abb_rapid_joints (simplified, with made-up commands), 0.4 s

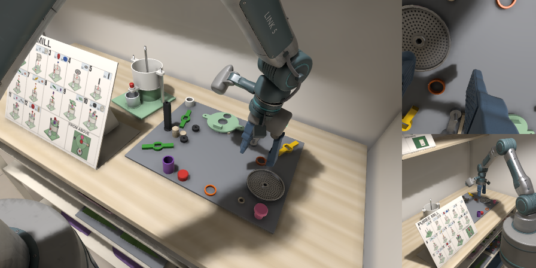R joints 24 39 97 8 46 -29, 561 -210 100, 1 11 -99, 1 99 11, 60. Torso joints 234. Base. Camera 113 -322 546, 64 36 -68, 54 -84 6
MoveAbsJ [24.1,39.0,96.9,8.1,46.2,-29.3], v10, fine, tool0;
g_MoveTo 60.3;
Set_torso [234.2];
Set_base [0.0,0.0,0.0];

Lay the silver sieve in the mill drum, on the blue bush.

MoveAbsJ [28.7,44.0,95.1,7.3,43.2,-34.1], v200, fine, tool0;
Set_base [0.1,-0.2,0.0];
